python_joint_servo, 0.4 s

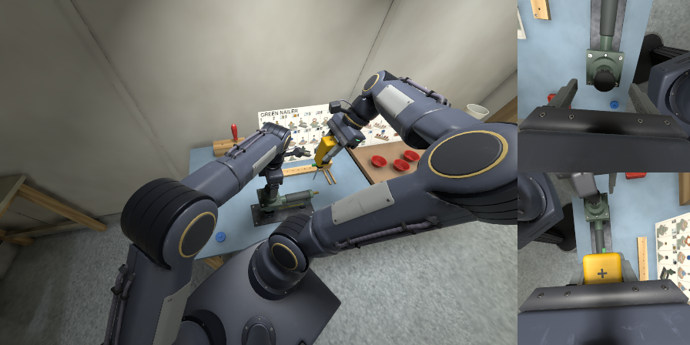R joints -7 -20 -57 96 -7 88 -113, 192 -478 1166, 20 36 -91, 87 -49 0, 42. L joints -69 65 -1 59 -7 74 -48, 264 -307 1057, 0 0 -100, -87 49 0, 88. Torso joints 584. Base. Head -41 53. Camera 27 -51 1589, 46 -39 -80, -65 -76 0
right.servo_j([-0.119, -0.343, -0.998, 1.681, -0.118, 1.540, -1.966])
right.gripper.move(0.042)
left.servo_j([-1.207, 1.142, -0.011, 1.034, -0.120, 1.297, -0.830])
left.gripper.move(0.088)
torso.move(0.584)
base.move(0.000, 0.000, 0.000)
head.move(-0.707, 0.925)

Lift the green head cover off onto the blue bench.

right.servo_j([-0.118, -0.343, -0.997, 1.680, -0.118, 1.541, -1.966])
right.gripper.move(0.032)
left.servo_j([-1.212, 1.203, -0.039, 1.105, -0.100, 1.162, -0.836])
